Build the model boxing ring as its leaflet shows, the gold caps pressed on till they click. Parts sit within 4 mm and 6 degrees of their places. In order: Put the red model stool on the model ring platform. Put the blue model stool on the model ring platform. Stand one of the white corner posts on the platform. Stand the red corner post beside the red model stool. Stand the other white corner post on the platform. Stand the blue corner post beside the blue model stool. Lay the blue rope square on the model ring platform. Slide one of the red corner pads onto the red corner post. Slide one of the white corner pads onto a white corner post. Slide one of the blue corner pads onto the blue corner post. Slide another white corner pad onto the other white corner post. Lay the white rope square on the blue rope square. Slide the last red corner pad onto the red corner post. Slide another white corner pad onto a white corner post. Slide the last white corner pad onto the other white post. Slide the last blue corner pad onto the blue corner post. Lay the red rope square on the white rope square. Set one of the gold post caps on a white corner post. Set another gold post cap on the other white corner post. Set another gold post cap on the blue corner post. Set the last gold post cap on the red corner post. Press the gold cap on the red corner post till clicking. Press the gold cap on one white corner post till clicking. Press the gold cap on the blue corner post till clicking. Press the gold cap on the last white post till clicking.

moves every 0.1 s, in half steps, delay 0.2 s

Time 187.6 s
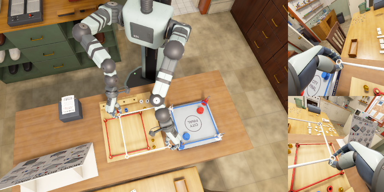C566 R461744331536590477447500415007t512526604i513554605m506537556r492535550e418683417 L526744290482594471415500553013t513473604i520448606m505448605r492464547e528671381

B494509500
B487519500
R507496505500500500500t502506499i501494498m500500499 B480529499
Ri501493498r500500499 B474538500
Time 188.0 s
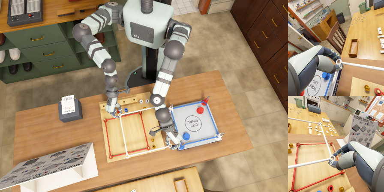C566 R462744331537590477447500415007t512526604i513554605m506537556r492535550e420683418 L528744290483594471415501553013t513473604i520448606m505448605r492464547e529671381

Rt502507498i501492498m500500498 L511498504 B469545500
Rt502508498i501493498r500501498 B465551500
Rm500500498 B462554499
Ri501492498 B461556499
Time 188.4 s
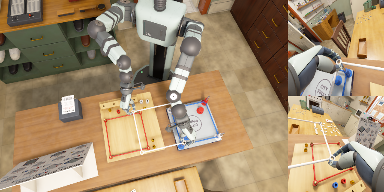C566 R483744336537590477447500415006t512526604i513553605m506537555r492535549e437683422 L548744295482594471415500553013t513473604i520448606m505448605r492464547e547671385

Lt500492497i500505498 B462555500
B464553500
B466549500
B470543499
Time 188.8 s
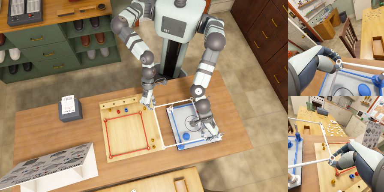C566 R510744343537590477447500415006t513526604i513553605m506537553r492536547e464683429 L576744301482594471415500553012t512473604i520448605m505448605r492464547e574671391

B475535500
B482527500
B489517500
Rt502505499i501495499 B495507500
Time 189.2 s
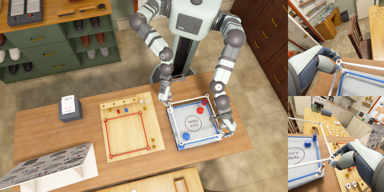C566 R531744347536590477447500415006t513526604i513553605m506537553r492536547e486683434 L597744306482594471415500553012t512473604i521448605m505448605r492464547e596671396

Rt502506498i501494498m500500501
Rt502507498i501493498
Rt502504499i501496499r500499501
Rt502505499i501495499m500500501 L505496505
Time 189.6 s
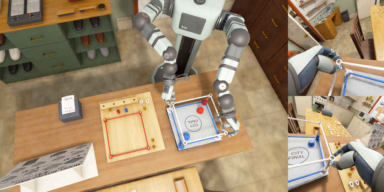C566 R533744348537590477447500415006t513526604i513553605m506537554r492536547e491683435 L599744306482594471415500553012t512473604i521448605m505448605r492464547e601671398

Rt502506499
Rt502507498i501493498
Rt502508498i501492498r500501499
Rm500500499
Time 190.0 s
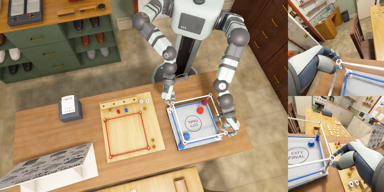C566 R534744348537590477447500415006t513526604i513553605m506537554r492535548e491683435 L600744307482594471415500553012t512473604i521448605m505448605r492464547e601671398

hold
hold
R501504506 L501502506t501493499
R501510508 L502506510
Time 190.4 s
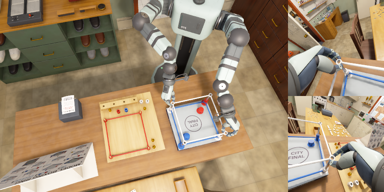C566 R533744348537590477447500415006t513527604i513553605m506537554r492536547e492683435 L599744307482594471415500553012t512473604i521448605m505448605r492464547e601671398

R501516508498500500500 L502512510498500500500
R501518506 L502516510
R501518506t502506499i501494498 L501518508
R499516504t501503500i500496499m500500501r500499501 L499516506
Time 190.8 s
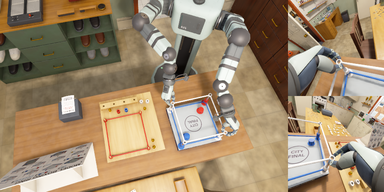C566 R534746349536590476447499415006t513527604i513553605m506537553r492536547e491684435 L600746308482594470415501553013t512473605i521448605m505448605r492464547e601671398

R498518502m500500502r500499502 L499516504
R500522502t501504499m500500503 L498520502
R500530502r500499502 L500530502
R500538502 L500538502
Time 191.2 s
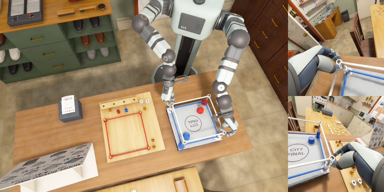C566 R534751349536590476447499415007t513526605i513553605m506537555r492535549e490686434 L600750308482594470415500553013t512473605i521448605m505448605r492464547e602672397

R498544502 L501544504
R498542502 L499542504
R499530504 L499530504
R501516504 L499514504
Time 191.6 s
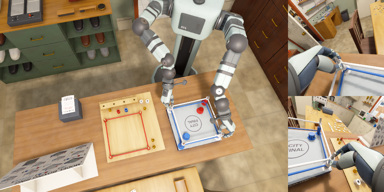C566 R534759349536590477447499415007t513526604i513553605m506537556r492535550e491690433 L600758308482594470415500553013t512473605i521448605m505448605r492464547e601677394

R501506504 L501504504
hold
hold
Rt502505499i501494499
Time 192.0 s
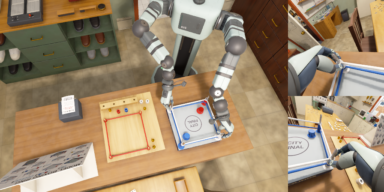C566 R534762349536590476447499415006t513526604i513553605m506537556r492534550e491692432 L600762308482594470415500553013t512473605i521448605m505448605r492464547e601679393

Rt501506498i501494498
Rt501507498i501493498m500500499r500501499
Rt501508498i501492498m500500498 L496498503
Rt501507498i501493498r500501498
Rm500500498 L497498505
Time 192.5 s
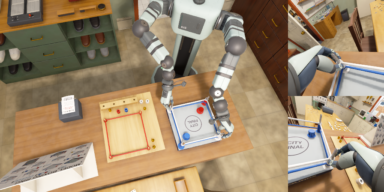C566 R534762349537590476447499415006t513526604i513553605m506537556r492535550e491692432 L600762308482594470415500553013t512473605i521448605m505448605r492464547e601679393

Rt501508498i501492498r500501498
hold
Rm500501499
Rt501504499i501496499 Lt501496499i499502499m500503499
R500498502t500499500i500500499m500500501r500499501 L497496505t500501500i500501500m500501500
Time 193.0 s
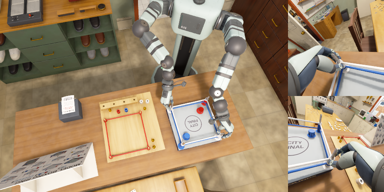C566 R534762349536590476447499415006t513527604i513553605m506537554r492536547e491692432 L600762308482594470415501553013t513473605i521448605m505448605r492464547e601679393

Ri500501500m500499501 Li500499500m500499500
Rt500499500 L498496502t500501500
Rt500499500i500501500 Lt500501500i500499500m500499500
Ri500501500 Lt500502500
R498496502t500495500i500505500 L499496504t500505500i500495500m500495500
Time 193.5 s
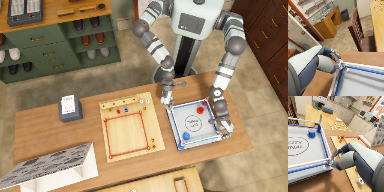C566 R534762349536590476447499415008t513525604i513554605m506537554r492535548e491692432 L600762308482594470415500553016t513474605i521446606m505446606r492464547e601679393

Rt500493500i500507500m500499504r500499503 Lt500508500i500492500m500491499r500501504
R498490502i500505500m499500505r500499505 L501490504i499493500
R499480504m499499506r500498505 L501484504i499497500m500496500r500501505
R501460504m499500505r500499504 L501468504m500500501r500501505
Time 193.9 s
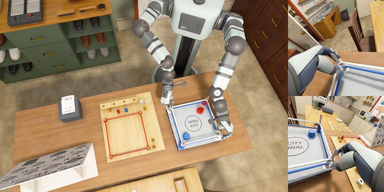C566 R534762349537590476447499415015t513520604i513560605m506536556r492535549e491692432 L599761308482594470415500553027t512479605i521440606m505440605r492465549e601679393

R501438504m500500502r500500503 L501450504m500501500
R493424507m500500502e494468513 L500434502
R484424513500498502500 L501432504r500500501
R468438522503496506500m500500501 L498442502r500500501
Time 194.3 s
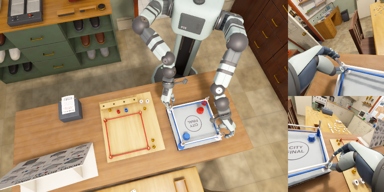C566 R534750349536590476447499415018t512518604i513561605m505536561r492534555e490686434 L600752308482594470415500553031t512482605i520439606m505438605r492466555e601674396

R453458531505496507500 L498460502
R437474543509494513500 L498476502
R422486551512492518500
R411490558513490524500
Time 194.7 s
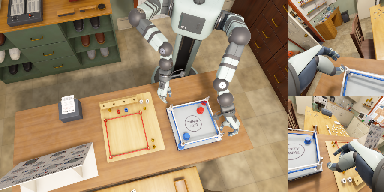C566 R524741355532593481450499414018t512518604i513561605m505536562r492534555e484679441 L600743308482594470415500553031t512482605i520439606m505438605r492466555e602669398

R410492560515488526500 L501498504
R410492562515488528500e465486541
R412492560513490528500
R417494556513490524500
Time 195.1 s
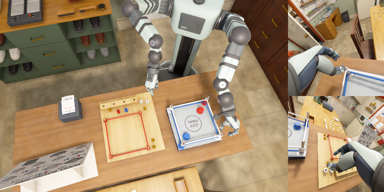C566 R505739367516598492457499410018t512518604i513561605m505536562r492534555e476674451 L599743308482594470415501553031t512482605i520439606m505438605r492466555e602669398

R424494551510492519500
R441494542507494513500
R459496530504498509500
R479498516
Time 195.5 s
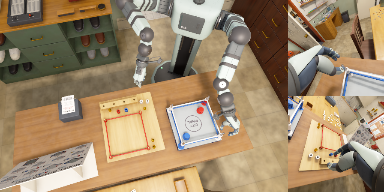C566 R488738378502600499462500407018t512518604i513561605m505536562r492534555e469672460 L599743308482594470415501553031t512482605i520439606m505438605r492466555e602669398

R493498507500500502500
R500498502
hold
hold
